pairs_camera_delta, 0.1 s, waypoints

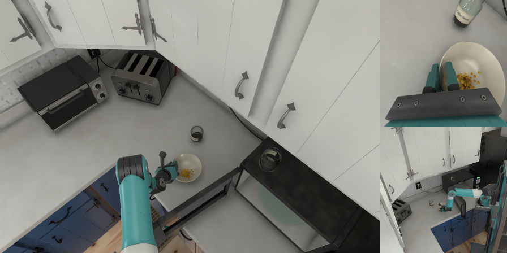R -81 191 1254, 34 -31 89, 90 -16 -40, 15. Camera 1205, -2 -54 -84

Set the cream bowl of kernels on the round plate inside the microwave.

position x=+0 y=-10 z=-15 rotation rx=+0.0 ry=+0.2 rz=-0.4 grip=-15
